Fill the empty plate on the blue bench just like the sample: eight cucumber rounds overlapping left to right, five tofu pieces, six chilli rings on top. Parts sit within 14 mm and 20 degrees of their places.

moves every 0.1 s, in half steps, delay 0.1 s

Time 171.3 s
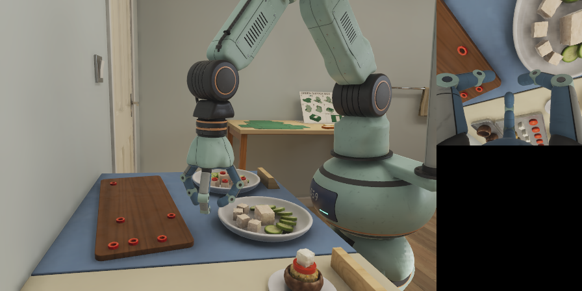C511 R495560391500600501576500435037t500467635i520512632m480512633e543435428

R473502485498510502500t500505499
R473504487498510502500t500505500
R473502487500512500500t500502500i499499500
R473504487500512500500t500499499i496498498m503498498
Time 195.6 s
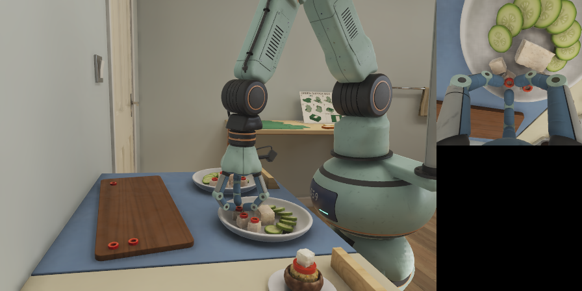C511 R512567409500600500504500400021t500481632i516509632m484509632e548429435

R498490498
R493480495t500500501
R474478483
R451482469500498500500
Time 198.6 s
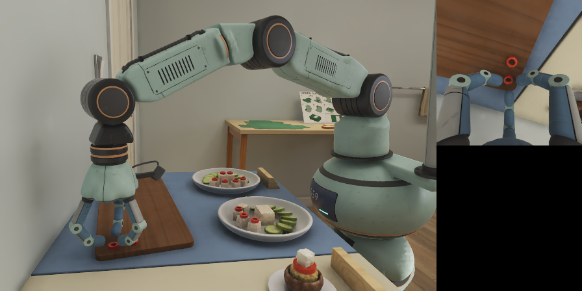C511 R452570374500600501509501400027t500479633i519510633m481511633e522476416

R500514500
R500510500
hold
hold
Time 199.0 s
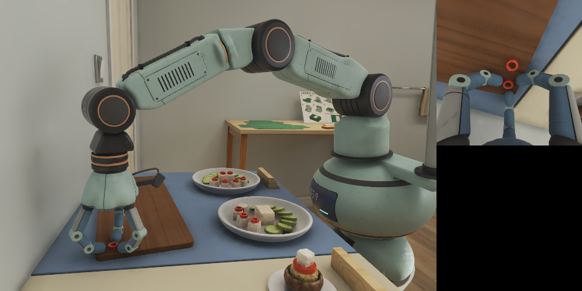C511 R452573374499600501509501400026t500479633i519510632m481511632e521478416

Rt500505500i496498500m504498500
hold
Rt500505500m504498500
Rt500503501i496498501m504498501
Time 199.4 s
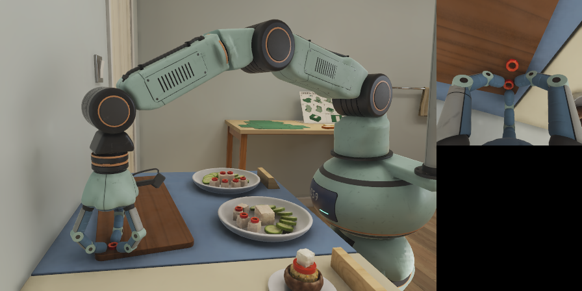C511 R452573374499600501509501400018t500484632i515509632m485509632e521478416

Rt500503501i496498501m504498501
Rt500503501m504498501
Rt500499500i499500500m501500500
Rt500501499i497499498m503498498
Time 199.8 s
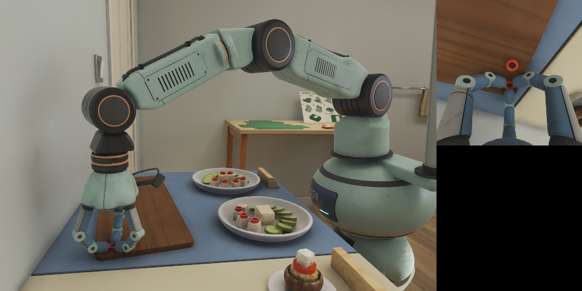C511 R452573374499600500509501400013t500486633i513507633m487508633e521478416

R500506500t500502497i495498496m504497496
R500498500i496498497
R500486500t500503499i496498498m505498498
R505468503t500502499m504498498
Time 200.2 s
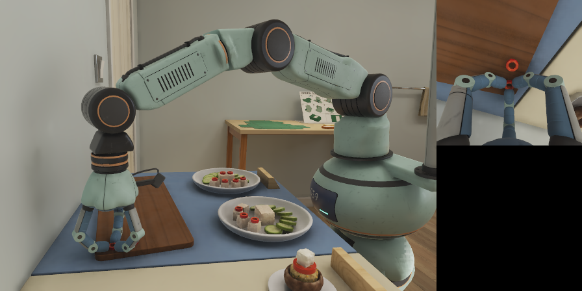C511 R452573374500600501509501400012t500486631i512507631m488507631e521478416

R512456508500502500500
R533456524500508500500
R557464539500516498500
R572478551500522498500
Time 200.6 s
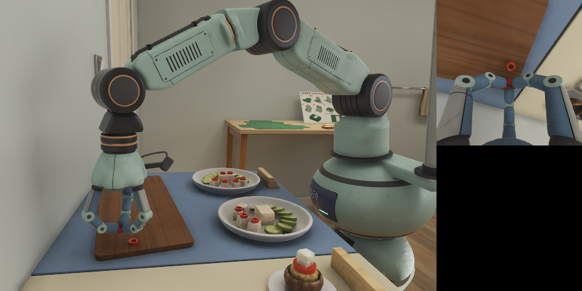C511 R457564377499600500505500400012t500486632i512507632m488507632e524468418

R579490556500524500500
R581498555500526500500
R581500555502526498500
R581502555502526498500
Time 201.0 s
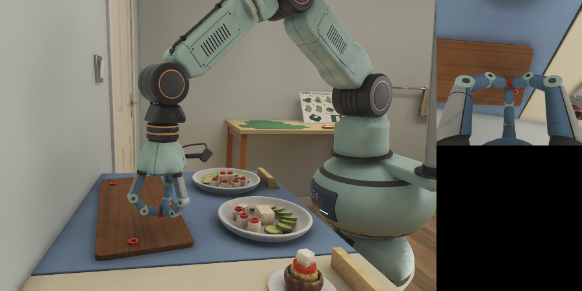C511 R474562388499600500486499401012t500486632i512507632m488507632e532448425

R581502557502526498500
R583502557502526498500
R581500557500526498500
R581500555500526500500t500503499i497497498
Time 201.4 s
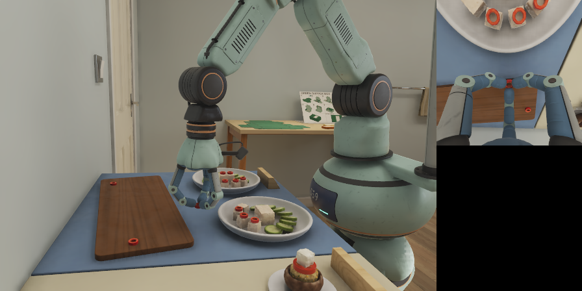C511 R494562402499600500465500406012t500486632i512507632m488507632e543433433

R579500556502526500500
R574502552502526498500
R569504547500526498500
R552504536500522498500
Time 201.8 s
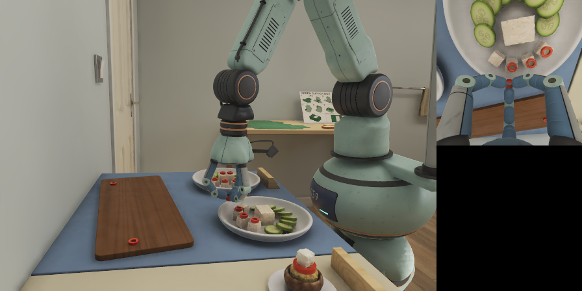C511 R509562412499600500449500414011t500486632i512507632m488507632e549427437

R533502524502518498500
R517504511
hold
R500502500500500500500
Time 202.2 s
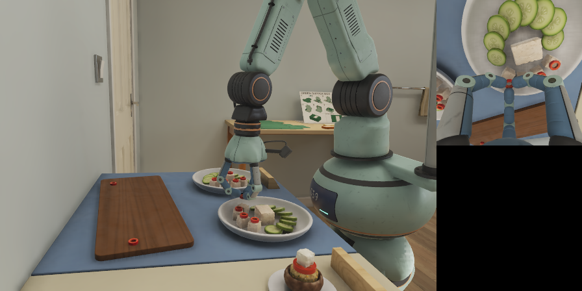C511 R515563416500600500441500419011t500486632i512507632m488507632e552424440

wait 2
R500500500
R500502500
R498508500
R498516498
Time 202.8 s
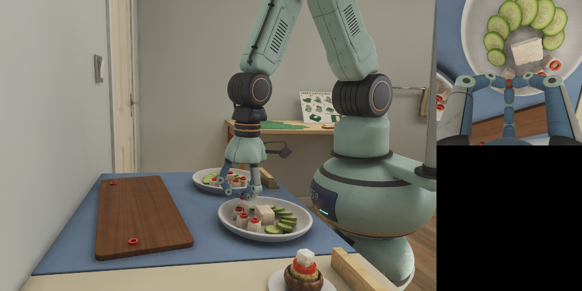C511 R515563416500600500441500420011t500486632i512507632m488507632e552425439

R498518498
R498514498
R500510500
R500506500
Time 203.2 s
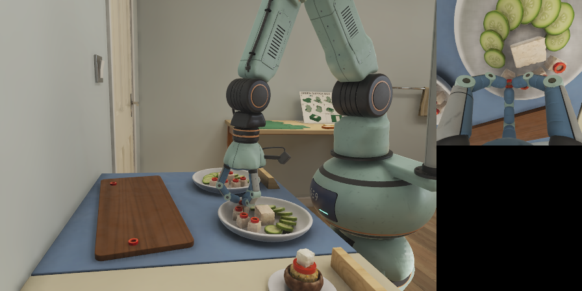C511 R515567416500600500441500419011t500486632i512507632m488507632e549427438

R500504500
hold
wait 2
Rt500501499i499498499m502499499
Rt500501500i499500500m501500500
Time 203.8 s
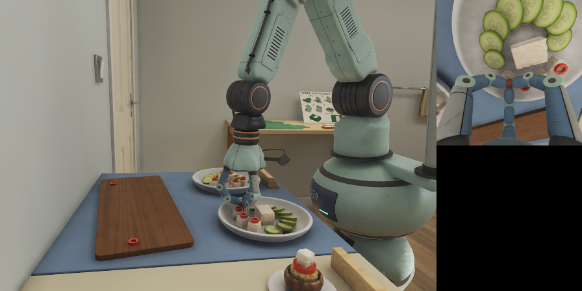C511 R515567416500600500441500419011t500486632i512507632m488507632e549427438

Rt500498500i502501500m498501500
Rt500495500i504503500m496502500
Ri504502500m496502500
Rt500496500i503502500
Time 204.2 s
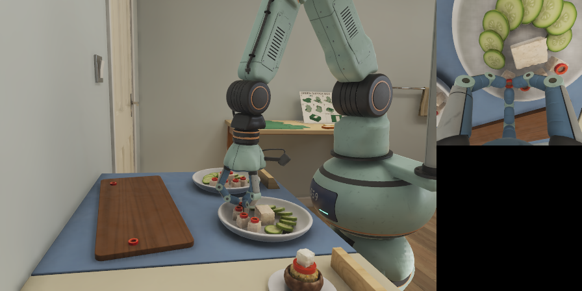C511 R515567416500600500441500419017t500483632i514508632m486508632e549427438

hold
Rm499501500
R500494500i501501501
R498484498
R485478489500498500500
